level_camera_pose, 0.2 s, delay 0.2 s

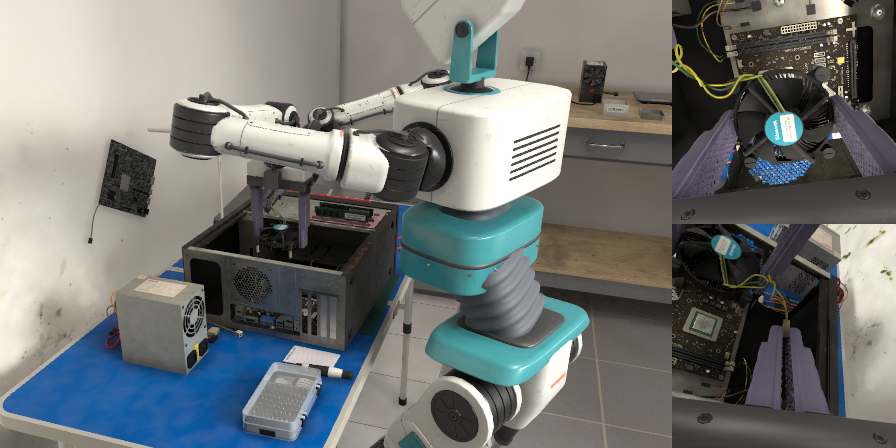R -153 521 1398, -47 58 -67, -88 -39 28, 5. L -110 554 1286, 0 100 0, 94 0 -33, 91. Base. Camera 739, 0 38 93, 100 -1 0
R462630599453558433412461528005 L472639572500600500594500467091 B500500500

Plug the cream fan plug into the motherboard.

R462638596467573440408491539005 L473653570500600500594500467070
